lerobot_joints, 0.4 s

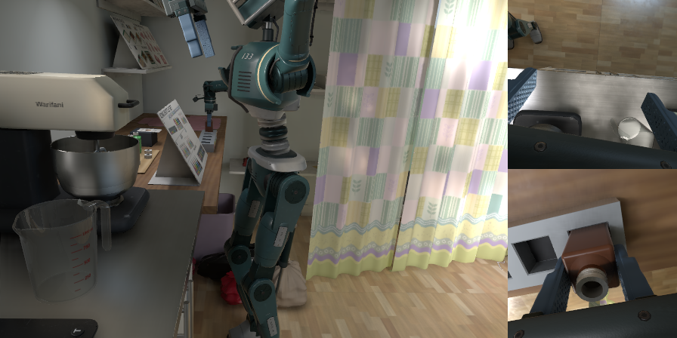R joints 122 117 -117 45 -101 81 -51, 40 -796 938, 0 0 -100, -29 -96 0, 43. L joints -13 141 6 76 -49 107 -30, 363 484 1326, -29 13 -95, 42 91 0, 110. Torso joints 495. Base. Camera 531 1241 1321, -34 -89 -30, -94 34 5
{"right_j1.pos": 122.2, "right_j2.pos": 117.4, "right_j3.pos": -117.2, "right_j4.pos": 44.8, "right_j5.pos": -101.4, "right_j6.pos": 81.2, "right_j7.pos": -51.1, "right_grip.pos": 39, "left_j1.pos": -13.3, "left_j2.pos": 141.0, "left_j3.pos": 6.1, "left_j4.pos": 76.2, "left_j5.pos": -48.5, "left_j6.pos": 107.3, "left_j7.pos": -30.3, "left_grip.pos": 100, "t1.pos": 495.2, "forward.pos": 0.0, "left.pos": 0.0, "turn_left.pos": 0.0}

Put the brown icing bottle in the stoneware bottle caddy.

{"right_j1.pos": 123.9, "right_j2.pos": 117.2, "right_j3.pos": -119.8, "right_j4.pos": 43.6, "right_j5.pos": -101.0, "right_j6.pos": 79.8, "right_j7.pos": -51.7, "right_grip.pos": 30, "left_j1.pos": -13.3, "left_j2.pos": 140.9, "left_j3.pos": 6.1, "left_j4.pos": 76.2, "left_j5.pos": -48.5, "left_j6.pos": 107.3, "left_j7.pos": -30.3, "left_grip.pos": 100, "t1.pos": 495.3, "forward.pos": 0.0, "left.pos": 0.0, "turn_left.pos": 0.0}
